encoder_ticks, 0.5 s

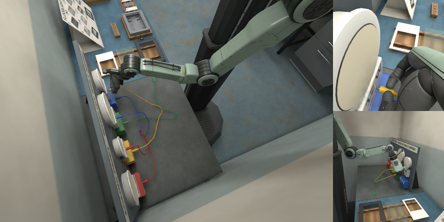R joints 101 20 87 -12 -81 87, -52 -629 149, 35 -42 -84, -93 -8 -35, 0, tips 23 42 129, 25 66 131, 8 54 75, -13 52 67. Torso joints 744. Base. Camera 431 -509 946, -35 15 -92, 24 97 7
3193,2279,3038,1909,1124,3033,0,23,42,129,25,66,131,8,54,75,-13,52,67,744,0,0,2048

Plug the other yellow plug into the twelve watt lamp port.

3192,2285,3028,1908,1128,3034,0,25,60,119,29,49,120,8,54,75,-13,52,67,744,0,0,2048
